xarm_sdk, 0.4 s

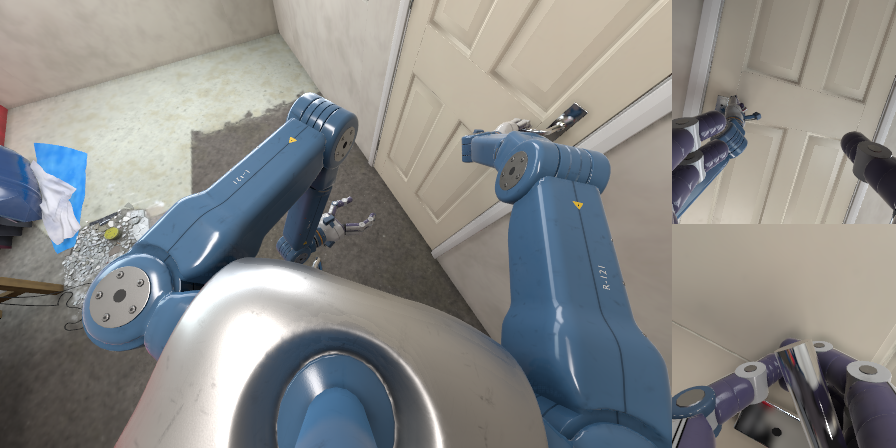R 829 -361 948, 70 -67 -24, 46 17 87, 0, tips 0 -7 143, 12 5 146, -12 3 144. L 450 53 873, 81 -55 -19, 51 83 -21, 82, tips 0 50 145, 12 -49 146, -12 -48 147. Camera 134 21 1485, 37 13 -92, 31 -95 0
right.set_servo_cartesian([828.8, -361.0, 948.0, 105.5, 25.3, 53.1])
right.set_gripper_position(0)
right.move_thumb(0.0, -7.4, 143.4)
right.move_index(11.5, 5.0, 145.7)
right.move_middle(-11.5, 3.1, 143.6)
left.set_servo_cartesian([450.0, 53.3, 872.9, -132.1, 73.5, -165.1])
left.set_gripper_position(550)
left.move_thumb(0.0, 50.0, 145.3)
left.move_index(11.5, -48.9, 146.4)
left.move_middle(-11.5, -48.5, 146.5)

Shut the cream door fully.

right.set_servo_cartesian([830.8, -364.3, 945.9, 105.5, 24.8, 53.5])
right.move_thumb(0.0, 6.7, 135.8)
right.move_index(11.5, -6.3, 140.3)
right.move_middle(-11.5, -5.1, 140.1)
left.set_servo_cartesian([450.8, 52.3, 872.6, -132.4, 73.4, -165.3])
left.set_gripper_position(549)
left.move_thumb(0.0, 50.1, 145.2)
left.move_index(11.5, -47.8, 146.5)
left.move_middle(-11.5, -48.1, 146.6)
